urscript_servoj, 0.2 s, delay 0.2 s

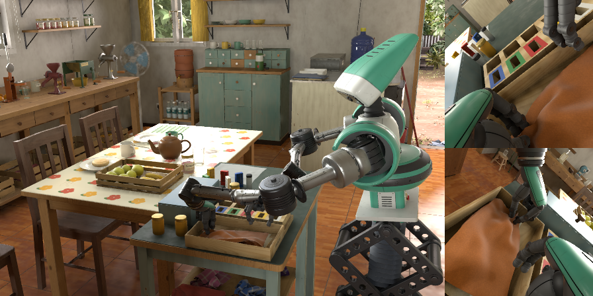R joints 79 -2 -95 100 31 -94 96, 391 169 861, 6 0 -100, 99 9 6, 46, tips 15 16 124, 24 78 125, 6 78 125, -10 40 66, -22 39 60. L joints 74 44 -73 62 113 -73 -80, 565 231 827, -1 -1 -100, -3 100 -1, 2, tips 16 -38 124, 24 -56 127, 6 -55 125, -10 -42 60, -21 -39 55. Torso joints 241. Base. Camera -79 1595 1594, 38 -88 -29, -92 -39 -2
servoj([1.3764, -0.0335, -1.6540, 1.7415, 0.5419, -1.6456, 1.6747]) # right
rq_move(132) # right
set_thumb([0.015, 0.016, 0.124]) # right
set_index([0.024, 0.078, 0.125]) # right
set_middle([0.006, 0.078, 0.125]) # right
set_ring([-0.010, 0.040, 0.066]) # right
set_little([-0.022, 0.039, 0.060]) # right
servoj([1.2854, 0.7663, -1.2779, 1.0836, 1.9640, -1.2732, -1.3977]) # left
rq_move(249) # left
set_thumb([0.016, -0.038, 0.124]) # left
set_index([0.024, -0.056, 0.127]) # left
set_middle([0.006, -0.055, 0.125]) # left
set_ring([-0.010, -0.042, 0.060]) # left
set_little([-0.021, -0.039, 0.055]) # left
set_torso([0.241])
set_base([0.000, 0.000, 0.0000])

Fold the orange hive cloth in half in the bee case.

rq_move(131) # right
set_index([0.024, 0.077, 0.125]) # right
set_ring([-0.011, 0.041, 0.066]) # right
set_little([-0.021, 0.039, 0.060]) # right
servoj([1.2837, 0.7650, -1.2785, 1.0818, 1.9631, -1.2723, -1.3995]) # left
rq_move(227) # left
set_thumb([0.015, -0.034, 0.124]) # left
set_index([0.024, -0.059, 0.125]) # left
set_middle([0.006, -0.059, 0.125]) # left
set_ring([-0.010, -0.041, 0.064]) # left
set_little([-0.021, -0.039, 0.059]) # left
set_base([0.000, 0.000, 0.0002])
